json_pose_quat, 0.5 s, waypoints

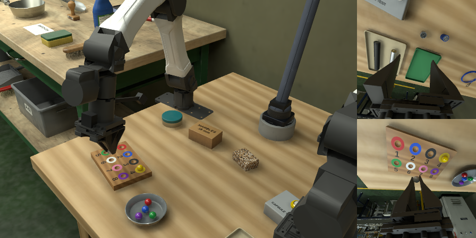R 417 -228 61, 23 4 -97, -20 98 0, 15. L 397 294 111, -2 -2 -100, -1 100 -2, 75. Camera 855 367 599, -64 -55 -53, -66 76 0
{"right": {"position": [0.417, -0.228, 0.061], "rotation": [0.117, -0.098, 0.988, 0.010], "gripper": 0.015}, "left": {"position": [0.397, 0.294, 0.111], "rotation": [0.012, 0.005, -1.000, 0.008], "gripper": 0.075}}

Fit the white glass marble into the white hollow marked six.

{"right": {"position": [0.410, -0.241, 0.049], "rotation": [0.106, -0.098, 0.989, 0.012], "gripper": 0.013}}
